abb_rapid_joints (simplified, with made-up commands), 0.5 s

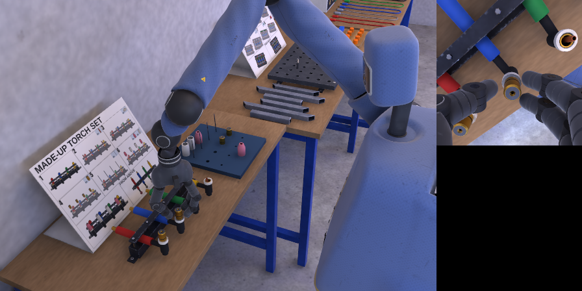R joints 134 -2 -112 109 -53 34 -28, 561 217 89, 0 0 -100, -62 -79 0, 27, tips 0 -26 177, 15 24 178, -15 24 178. Torso joints 505. Base. Camera -79 963 998, 45 -68 -58, -86 -52 -5
MoveAbsJ [134.3,-1.8,-112.1,109.2,-52.9,34.2,-28.2], v10, fine, tool0;
g_MoveTo 27.3;
Set_thumb [0.0,-25.5,176.6];
Set_index [15.2,24.3,178.1];
Set_middle [-15.2,24.2,178.0];
Set_torso [505.1];
Set_base [0.0,0.0,0.0];

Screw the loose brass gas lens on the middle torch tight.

MoveAbsJ [140.2,-3.9,-118.2,110.3,-42.3,36.5,-82.8], v50, fine, tool0;
g_MoveTo 27.6;
Set_thumb [0.0,-26.1,176.6];
Set_index [15.2,24.8,178.0];
Set_middle [-15.2,24.3,178.1];
